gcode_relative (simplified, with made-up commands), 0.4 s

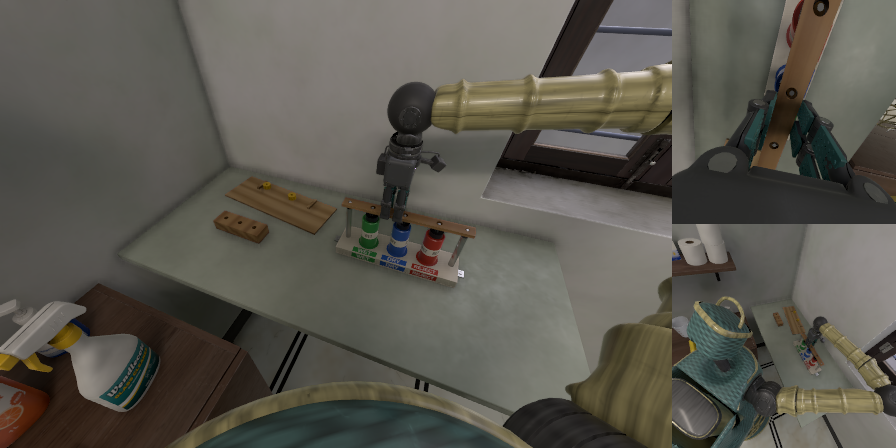R 565 -264 1058, 0 -1 -100, -82 57 0, 29. Base. Head -13 44. Camera 130 -20 1464, 71 -17 -69, -23 -97 0

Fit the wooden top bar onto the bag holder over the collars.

G91 G1 X-0.3 Y0.1 Z-11.2 A0.0 B0.0 C0.0 S22.9
